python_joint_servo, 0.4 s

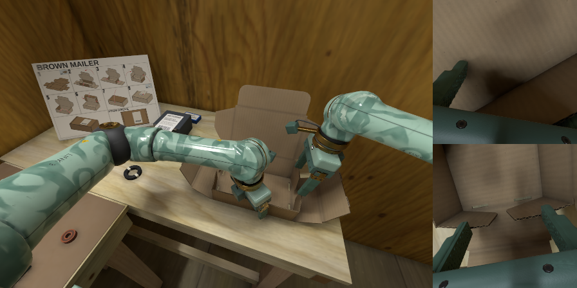R joints 92 33 -86 95 124 -104 2, 497 -122 90, -5 14 -99, 100 2 -5, 88. L joints 80 19 -89 106 95 -98 73, 432 -1 16, 15 -14 -98, -70 -71 0, 90. Torso joints 318. Base. Head 16 42. Camera 151 23 481, 71 20 -67, 28 -96 0
right.servo_j([1.606, 0.582, -1.501, 1.651, 2.165, -1.808, 0.043])
right.gripper.move(0.088)
left.servo_j([1.397, 0.330, -1.545, 1.852, 1.651, -1.713, 1.273])
left.gripper.move(0.090)
torso.move(0.318)
base.move(0.000, 0.000, 0.000)
head.move(0.280, 0.741)

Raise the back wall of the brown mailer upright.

right.servo_j([1.595, 0.594, -1.509, 1.676, 2.155, -1.794, 0.067])
right.gripper.move(0.081)
left.servo_j([1.378, 0.335, -1.536, 1.831, 1.647, -1.691, 1.243])
